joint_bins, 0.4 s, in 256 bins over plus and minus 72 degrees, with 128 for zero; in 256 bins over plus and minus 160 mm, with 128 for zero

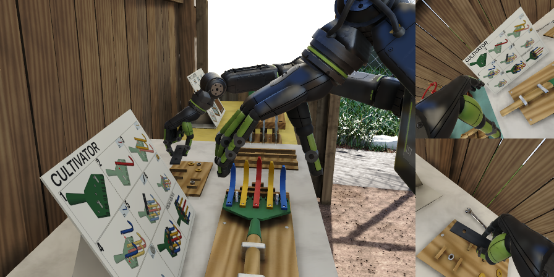R joints 101 38 -106 66 91 -49 27, 671 -241 91, -1 10 -100, 99 11 0, 12, tips 15 27 124, 15 64 125, 7 45 63, -10 42 57, -21 41 51. L joints 96 73 -52 118 86 -101 41, 403 328 272, 0 0 -100, -100 0 0, 96, tips 15 12 123, 21 -106 124, 4 -106 125, -13 -107 122, -28 -104 102. Torso joints 327. Base. Camera 406 814 451, 16 -95 -28, -99 -16 -1

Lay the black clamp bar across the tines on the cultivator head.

129 131 140 133 143 119 96 0 128 128 128 128 128 128 128 128 128 128 128 128 128 129 127 128 128 128 128 128 128 128 255 128 128 128 128 128 128 128 128 128 128 128 128 128 128 128 128 128 128 128
